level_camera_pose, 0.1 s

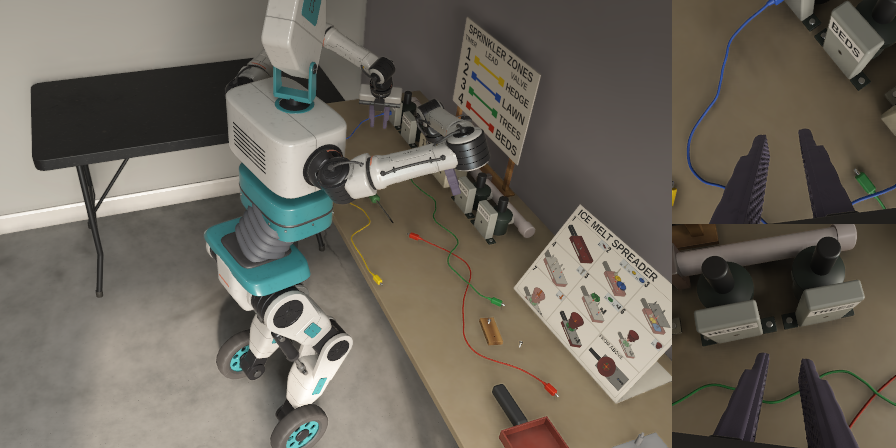R 390 1122 1567, 39 92 0, -1 1 -100, 30. L 186 1121 1909, 5 92 40, 99 0 -14, 30. Base. Camera 2070, 3 63 78, 100 -4 0
R598780642539592500499501400030 L546780727505592540599500486030 B500500500

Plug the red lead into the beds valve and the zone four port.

R601780631540592498494500400030 L546780718500593537600500502030
